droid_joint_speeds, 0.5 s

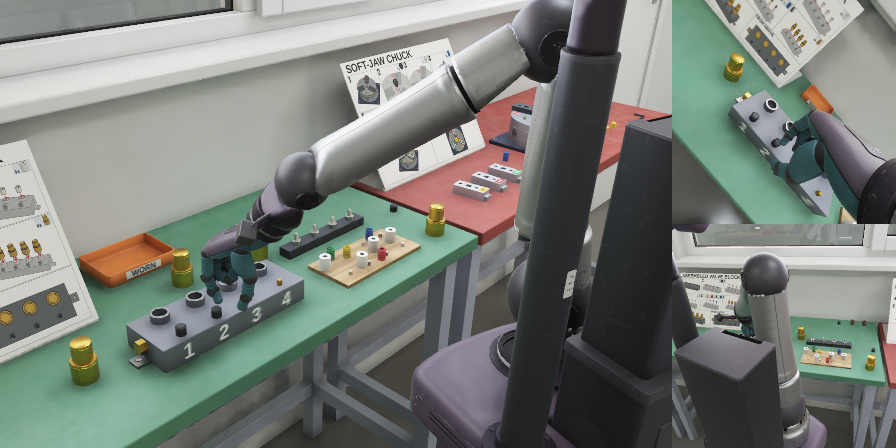R joints -56 8 -3 116 -29 23 42, 347 354 75, 0 0 -100, 82 57 0, 14, tips 15 26 124, 15 68 126, 6 43 74, -10 40 66, -21 39 59. Torso joints 477. Base. Camera -491 683 644, 77 -47 -44, -51 -86 2

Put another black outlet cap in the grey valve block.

[0.43, 0.08, -0.06, -0.20, 0.39, 0.03, -0.54, 0.85, 0.000, 0.000, 0.000, 0.000, 0.000, 0.000, 0.000, 0.000, 0.000, 0.000, 0.000, 0.000, 0.000, 0.000, 0.000, 0.001, 0.000, 0.000, 0.000]
